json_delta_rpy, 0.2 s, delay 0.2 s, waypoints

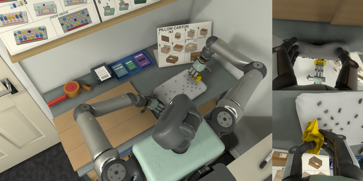R 493 -526 107, 6 13 -99, -15 98 11, 10, tips 0 -11 142, 23 10 146, 0 17 147, -23 10 145. L 448 -229 40, 2 -71 -71, 100 2 0, 110, tips 0 65 145, 23 -63 146, 0 -63 147, -23 -63 146. Camera -99 259 1258, 49 -27 -83, -48 -88 1

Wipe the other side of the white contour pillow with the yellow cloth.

{"right": {"position": {"x": -1.3, "y": -32.4, "z": -27.2}, "rotation": {"roll": -0.4, "pitch": -0.2, "yaw": 0.0}, "grip": 0.00, "thumb": {"thumb_x": 0.0, "thumb_y": 18.3, "thumb_z": -9.2}, "index": {"index_x": 0.0, "index_y": -10.5, "index_z": -4.6}, "middle": {"middle_x": 0.0, "middle_y": -13.9, "middle_z": -5.3}, "ring": {"ring_x": 0.0, "ring_y": -9.1, "ring_z": -3.9}}, "left": {"position": {"x": 0.4, "y": 0.0, "z": -0.2}, "rotation": {"roll": 0.0, "pitch": 0.1, "yaw": 0.0}, "grip": 0.87, "thumb": {"thumb_x": 0.0, "thumb_y": 0.3, "thumb_z": 0.0}, "index": {"index_x": 0.0, "index_y": -0.2, "index_z": -0.1}, "middle": {"middle_x": 0.0, "middle_y": -0.2, "middle_z": -0.8}, "ring": {"ring_x": 0.0, "ring_y": 0.0, "ring_z": 0.1}}}
